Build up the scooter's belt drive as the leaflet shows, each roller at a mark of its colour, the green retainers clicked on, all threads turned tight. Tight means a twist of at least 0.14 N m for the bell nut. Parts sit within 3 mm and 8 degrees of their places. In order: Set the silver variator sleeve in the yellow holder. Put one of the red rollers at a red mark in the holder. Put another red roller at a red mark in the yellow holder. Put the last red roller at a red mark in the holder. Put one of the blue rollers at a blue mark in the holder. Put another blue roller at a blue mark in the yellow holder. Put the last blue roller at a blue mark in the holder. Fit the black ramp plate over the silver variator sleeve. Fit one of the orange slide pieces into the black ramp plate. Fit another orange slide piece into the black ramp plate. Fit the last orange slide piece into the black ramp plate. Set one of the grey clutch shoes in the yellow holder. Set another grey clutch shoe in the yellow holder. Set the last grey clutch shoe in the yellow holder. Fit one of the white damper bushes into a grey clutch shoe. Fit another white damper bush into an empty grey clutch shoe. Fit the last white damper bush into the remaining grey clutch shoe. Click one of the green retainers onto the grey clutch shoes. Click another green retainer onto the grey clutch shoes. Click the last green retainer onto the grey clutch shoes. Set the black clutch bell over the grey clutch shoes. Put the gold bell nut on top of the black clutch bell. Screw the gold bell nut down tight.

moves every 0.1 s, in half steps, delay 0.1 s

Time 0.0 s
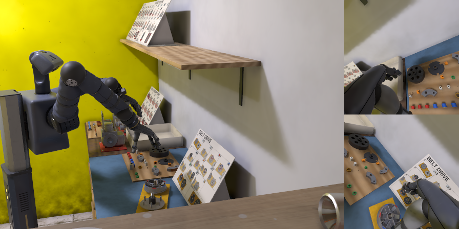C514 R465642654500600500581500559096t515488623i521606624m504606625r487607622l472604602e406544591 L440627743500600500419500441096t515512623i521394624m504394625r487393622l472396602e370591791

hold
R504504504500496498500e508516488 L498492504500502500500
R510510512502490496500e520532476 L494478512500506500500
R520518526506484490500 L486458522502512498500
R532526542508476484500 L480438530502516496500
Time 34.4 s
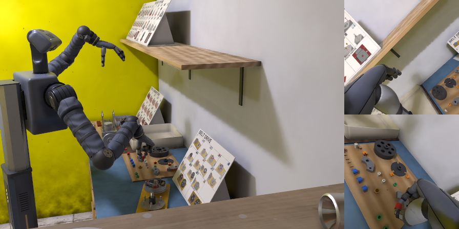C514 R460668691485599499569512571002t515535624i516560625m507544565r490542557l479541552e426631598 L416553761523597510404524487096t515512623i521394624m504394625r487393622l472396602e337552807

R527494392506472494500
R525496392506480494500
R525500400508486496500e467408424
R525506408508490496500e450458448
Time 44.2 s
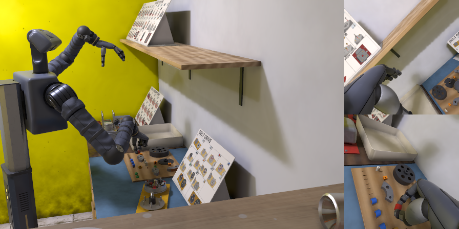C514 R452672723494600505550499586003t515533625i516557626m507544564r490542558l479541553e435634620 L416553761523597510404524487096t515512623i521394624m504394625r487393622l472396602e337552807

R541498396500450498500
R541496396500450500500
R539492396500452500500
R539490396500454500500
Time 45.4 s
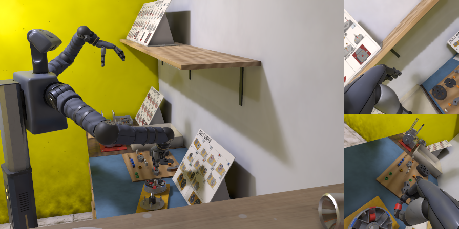C514 R480669656498600503463496593003t515533625i516557626m507544564r490542558l479541553e435601586 L416553761523597510404524487096t515512623i521394624m504394625r487393622l472396602e337552807

R520538458500488498500
R510538482500494498500
R502528494
R498516500
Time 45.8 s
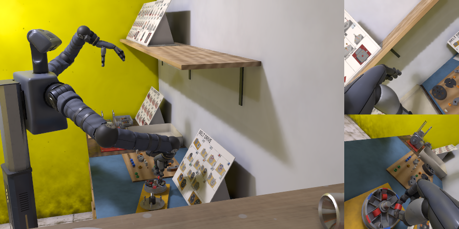C514 R482677650499600504457496590003t515533625i516557626m507544564r490542558l479541553e435605587 L416553761523597510404524487096t515512623i521394624m504394625r487393622l472396602e337552807

R500508500
R500506500
R500504500
hold
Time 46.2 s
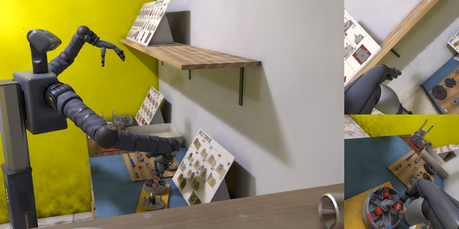C514 R483678650499600503457496590003t515533625i516557626m507544564r490542558l479541553e435606588 L416553761523597510404524487096t515512623i521394624m504394625r487393622l472396602e337552807

hold
hold
R498502502498500500500
R500504502496502500500
R500506500
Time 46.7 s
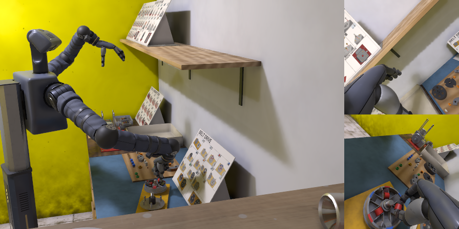C514 R482679650499600502457498590003t515533625i516557626m507544564r490542558l479541553e435606588 L416553761523597510404524487096t515512623i521394624m504394625r487393622l472396602e337552807

R500508500
R500510500
R500512500
R500514500
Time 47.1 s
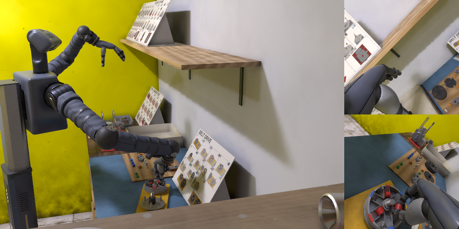C514 R482681650499600502458498591003t515533625i516557626m507544564r490542558l479541553e435607589 L416553761523597510404524487096t515512623i521394624m504394625r487393622l472396602e337552807

R500514500
R500508500
hold
hold
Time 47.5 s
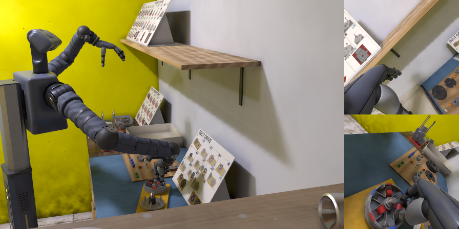C514 R483683650499600502458498591002t515533625i516558626m507544564r490542558l479541553e435608589 L416553761523597510404524487096t515512623i521394624m504394625r487393622l472396602e337552807

Rt501505499i500495499
Rt500501500i500499500
Rt500498500i500501500
Rt500497500i500502500
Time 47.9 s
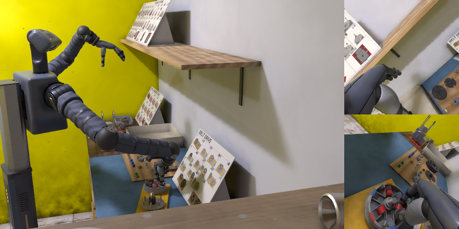C514 R483683650499600502458498591004t515533625i516559627m507544564r490542558l479541553e435608589 L416553761523597510404524487096t515512623i521394624m504394625r487393622l472396602e337552807

Rt501496500i500504500
Rt500493500i499509499m500500502r500500502l500500502
Ri499508498r500499504l500499504
Rt501493499i499508498m500499507
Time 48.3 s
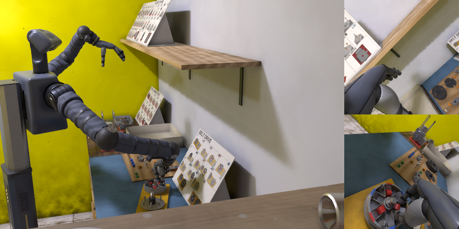C514 R483683650499600502458498591010t514529624i516564625m507544566r490541560l478540554e435608589 L416553761523597510404524487096t515512623i521394624m504394625r487393622l472396602e337552807

Rt502494500i499505499r500500504l500500503
Rt502498500i499502500m500500507r500499505l501499504
Rt502503500i500501501m500500503r500499503l501499503
Rt502508499i501497500m500500499r500500499l501500499
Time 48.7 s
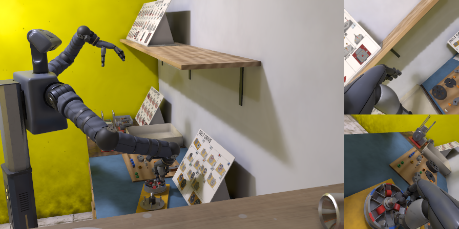C514 R483683650499600502457498590012t514528623i515566624m507543573r490540565l479539559e435608589 L416553761523597510404524487096t515512623i521394624m504394625r487393622l472396602e337552807

R498490500t502506499i501496500m500500497r500500497
R498472500t501502500i500498500m500500497r500500497
R496450510500506500500t500493501i499504501m499500502r500500502l500500502
R490434528498518500500r500500502l500500502
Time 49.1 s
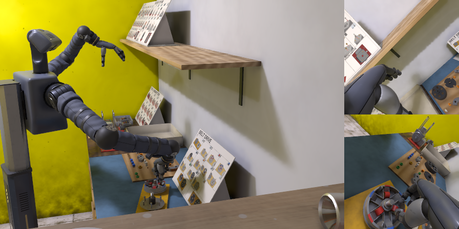C514 R482677651499600502459498591007t515532623i516564625m507543571r490540563l479539557e435605587 L416553760523597510404524487096t515512623i521394624m504394625r487393622l472396602e337552807

R480446552498532502500r500500502
R471476572498546504500t500498501m500500502r500500502l500500501e498470486
R465502584498552504500e498490494
R463516586498556502500r500500501e500506502
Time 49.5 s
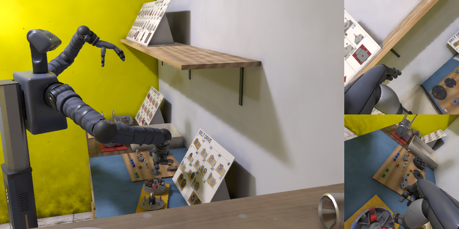C514 R476671665497600500489500599014t515526624i515567625m506543574r490540566l479539559e434599585 L415553761523597510404524487096t515512623i521394624m504394625r487393622l472396602e337552807

R459520584500554500500
R459514580500550498500
R457510578498548498500e496554522
R453506578498550498500e490578532
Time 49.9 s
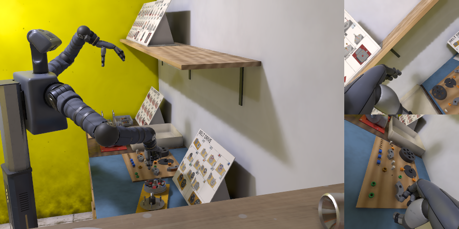C514 R467674683497600499527501596014t515526625i515568625m506543574r490540566l478539560e435606588 L416552760523597510404524487096t515512623i521394624m504394625r487393622l472396602e337552807

R453504576498552496500
R455502576498556496500
R457500576498558496500
R457498572498558498500
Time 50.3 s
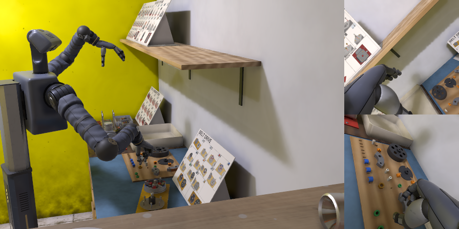C514 R456675700499600499563502578014t515526625i515568625m506543574r490540566l478539560e431628601 L416553760523597510404524487096t515512623i521394624m504394625r487393622l472396602e337552807

R457500570500556498500
R459506564500552498500
R463510558500548498500
R470516548500540498500
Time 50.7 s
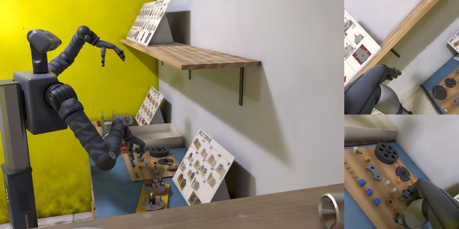C514 R447676714499600500588501547014t515526625i515568625m506543574r490540566l478539560e423645623 L416553761523597510404524487096t515512623i521394624m504394625r487393622l472396602e337552807

R476524536500532498500
R486526520500520498500
R492524508
R498514502500502500500
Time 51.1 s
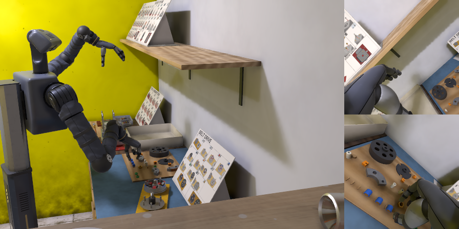C514 R443681719500600500595500532014t515526625i515568625m506543574r490540566l478539560e418651632 L416553761523597510404524487096t515512623i521394624m504394625r487393622l472396602e337552807

hold
hold
hold
R498518506500504500500
R498534510500508500500
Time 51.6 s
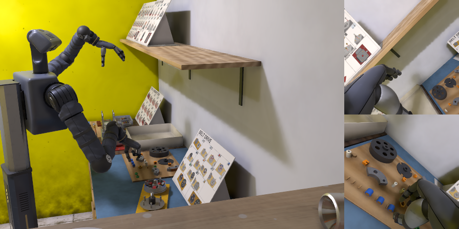C514 R443682720500600500595500531014t515526625i515568625m506543574r490540566l478539560e417651633 L416553761523597510404524487096t515512623i521394624m504394625r487393622l472396602e337552807

R498536508500508500500
R498526504
R498514500
R500504500
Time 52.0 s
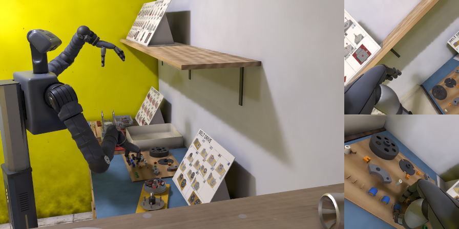C514 R443688721500600500596500527014t515526625i515568625m506543574r490540566l478539560e415652634 L416553761523597510404524487096t515512623i521394624m504394625r487393622l472396602e337552807

hold
Rt500505500i500497500
Rt500506500i500496500
Rt500506500i500496500
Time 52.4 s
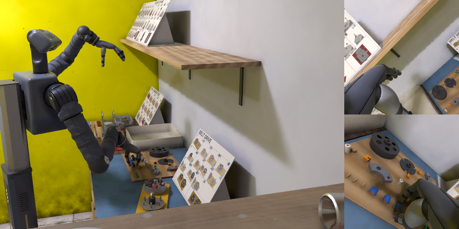C514 R443689721500600500596500527010t515530625i515566625m506543574r490540566l478539560e415652634 L416553761523597510404524487096t515512623i521394624m504394625r487393622l472396602e337552807

Rt500505500i500496500
Rt500505500i500496500
Rt500505500i500496500
Rt500505500i501495500
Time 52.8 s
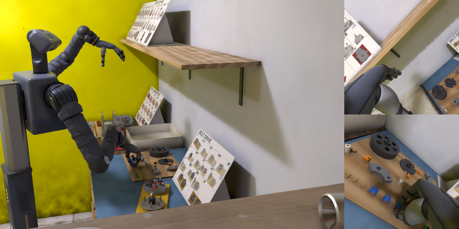C514 R443689721500600500596500527002t515535625i515562626m506543574r490540566l478539560e415652634 L416553761523597510404524487096t515512623i521394624m504394625r487393622l472396602e337552807

Rt500503499i500497499
Rt501507497i501493498m500500497r500500497l500500498
Rl501500497
Rt500509497i501492498m500500497r500500497
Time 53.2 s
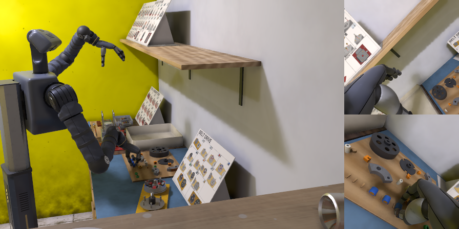C514 R443689721500600500596500527001t515536624i516561625m506543572r490540564l479539558e415652634 L416553761523597510404524487096t515512623i521394624m504394625r487393622l472396602e337552807

Rm500500497r500500497l501501498
Rm500500497r500500497l500500498
Rt501508498m500500497r500500497l500500498
Rm500500497r500500497l500500498
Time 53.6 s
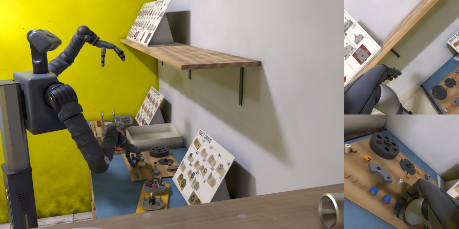C514 R443689721500600500596500527001t515536624i515561626m506544569r490540561l479540555e415652634 L416553761523597510404524487096t515512623i521394624m504394625r487393622l472396602e337552807

R500496500
R500480498m500500497r500501498l500501498e512494502
R502458494
R512440476500502502500
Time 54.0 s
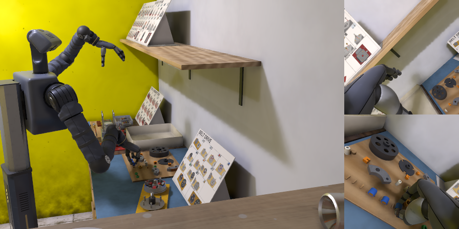C514 R443684721500600500596500527001t515536624i515561626m506544566r490541558l478541553e417651634 L416553761523597510404524487096t515512623i521394624m504394625r487393622l472396602e337552807

R524434454502502502500m500501499r500502499
R535454428504504502500
R545480408502506502500e513468408
R551496402502508500500e509460400
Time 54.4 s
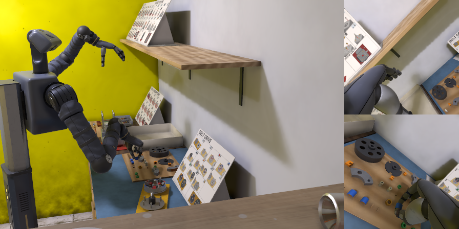C514 R451674706499600502597501524001t515536624i515561626m506545565r490542557l478541552e420647621 L416553761523597510404524487096t515512623i521394624m504394625r487393622l472396602e337552807

R555500403502508500500
R557494405502510500500
R557484407502514498500
R553480405502518498500
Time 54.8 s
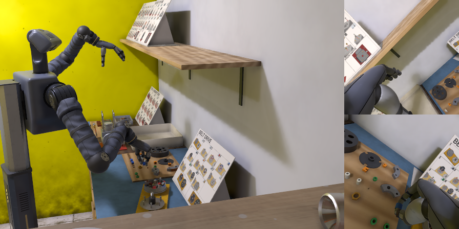C514 R463673685500600504599500516001t515536624i515561626m506545565r490543557l478541552e421636601 L416553761523597510404524487096t515512623i521394624m504394625r487393622l472396602e337552807

R547478404502520498500e497436424
R541482400502520498500
R537488400504522500500
R529506412504520500500
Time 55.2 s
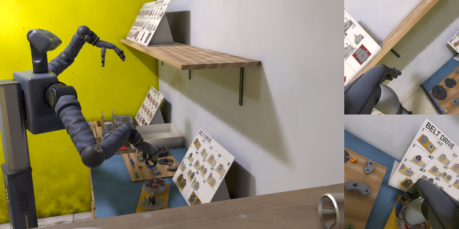C514 R473669664501600507600499501001t515536624i515561626m506545565r490543557l478541552e419621584 L416553760523597510404524487096t515512623i521394624m504394625r487393622l472396602e337552807

R523524430502516498500
R514536456502510498500
R506536480
R502526494
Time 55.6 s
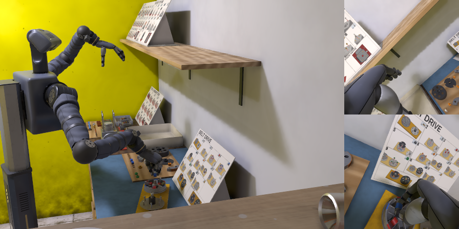C514 R477675653502600509600498493001t515536624i515561626m506545565r490543557l478541552e414618579 L416553761523597510404524487096t515512623i521394624m504394625r487393622l472396602e337552807

R500514500
R500510500
R498508500
hold
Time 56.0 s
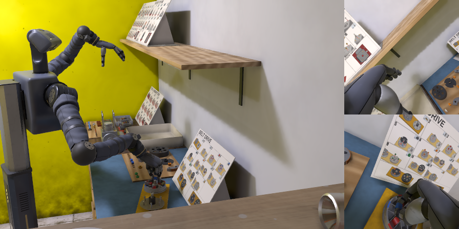C514 R477678653502600508600498493001t515536624i515561626m506545565r490543557l478541552e413619579 L416553761523597510404524487096t515512623i521394624m504394625r487393622l472396602e337552807

hold
hold
R500504500
R500510500
R500512502502500498500
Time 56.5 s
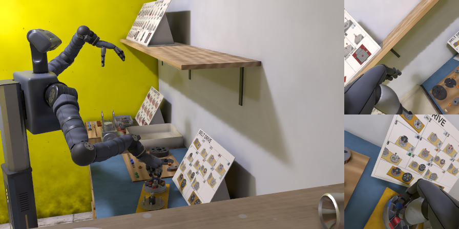C514 R477679653502600508600498493001t515536624i515561626m506545565r490543557l478541552e413620579 L416553761523597510404524487096t515512623i521394624m504394625r487393622l472396602e337552807

R500512502
R500516500
R500518498
R500512500
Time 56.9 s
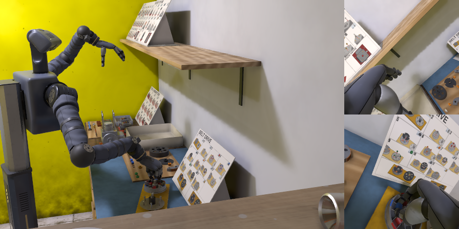C514 R477683653503600509600497493001t515536624i515561626m506545565r490543557l478541552e411622580 L416553761523597510404524487096t515512623i521394624m504394625r487393622l472396602e337552807

hold
hold
Rt501506498i501494498
Rt500502500i500498500
Rt500499500i500501500
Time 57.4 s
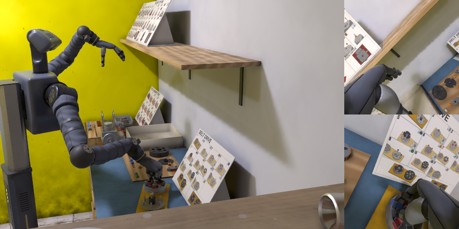C514 R477683653503600509600497493002t515536625i515561626m506545565r490543557l478541552e411623580 L416553761523597510404524487096t515512623i521394624m504394625r487393622l472396602e337552807

Rt500498500i500502500
Rt500497500i500503500
Rt500496500i500504500
Rt500493500i500504500m500500502r500498503l500500502
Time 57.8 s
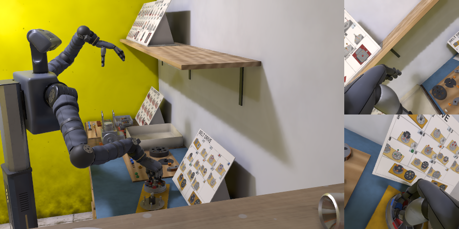C514 R477683653503600509600497493006t516533624i515564626m506545565r490543557l478541552e411623580 L416553761523597510404524487096t515512623i521394624m504394625r487393622l472396602e337552807

Rt499493500i499504500m500499507r500497504
Rt499494500i499503500r500497504l500498505
Rt498495500m500501504r500500505
R498498498t498493500i499505499m500500502l501499504
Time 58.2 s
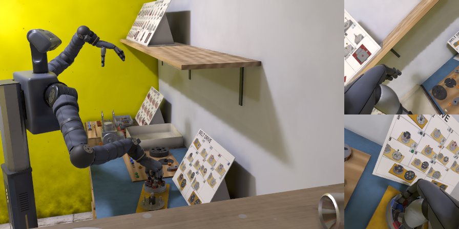C514 R477683653503600509600497493011t516529624i515566625m506544571r490539562l478539557e411623580 L416553761523597510404524487096t515512623i521394624m504394625r487393622l472396602e337552807

R498480498t498493500i499506499m500500502r500501503e512484494
R498460502m500499503r500500502
R494438520498492500500t499499501i500499501l500500501
R484432540498482502500t500503500
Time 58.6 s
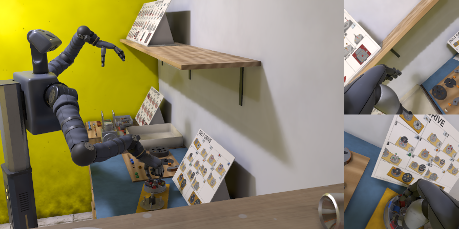C514 R476675655503600509600497495019t514523624i514571625m507543574r490540566l479539559e414619579 L416552760523597510404524487096t515512623i521394624m504394625r487393622l472396602e337552807

R475458568498476500500i501496500
R463496592498472500500
R459516602498474500500i500499500
R459518602500478500500
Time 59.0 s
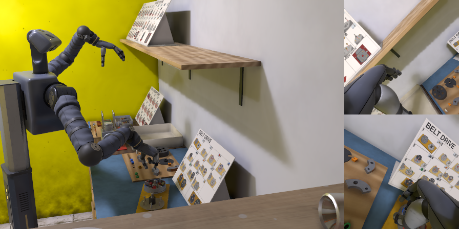C514 R468671673501600507599498514015t515526624i515568625m507543574r490540566l479539560e419626588 L416553761523597510404524487096t515512623i521394624m504394625r487393622l472396602e337552807

R457516602502484500500
R457512602502488500500e505562586
R455508604502492500500i500499500e505556592
R455506602500494500500
